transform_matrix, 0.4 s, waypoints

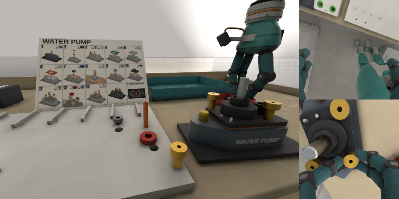R 344 -395 112, -1 0 -100, 86 -52 -1, 20, tips 0 -18 145, 12 18 146, -12 19 147. L 344 275 398, 0 0 -100, 0 -100 0, 126, tips 0 75 145, 12 -74 147, -12 -74 147. Base. Head -29 18. Camera 190 -45 189, 83 -45 -31, -48 -88 0
right matrix: 0.517 0.856 -0.010 0.344 0.856 -0.517 0.004 -0.395 -0.002 -0.011 -1.000 0.112; gripper: 0.020; thumb: 0.000 -0.018 0.145; index: 0.012 0.018 0.146; middle: -0.012 0.019 0.147
left matrix: 1.000 0.002 -0.001 0.344 0.002 -1.000 -0.001 0.275 -0.001 0.001 -1.000 0.398; gripper: 0.126; thumb: 0.000 0.075 0.145; index: 0.012 -0.074 0.147; middle: -0.012 -0.074 0.147
base: 0.000 0.000 0.000
head: -0.499 0.319

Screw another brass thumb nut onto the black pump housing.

right matrix: -0.198 0.980 -0.008 0.342 0.980 0.198 -0.004 -0.398 -0.002 -0.009 -1.000 0.113; gripper: 0.021; thumb: 0.000 -0.019 0.145; middle: -0.012 0.020 0.146
left matrix: 1.000 0.002 0.000 0.344 0.002 -1.000 -0.001 0.275 0.000 0.001 -1.000 0.398
head: -0.496 0.317
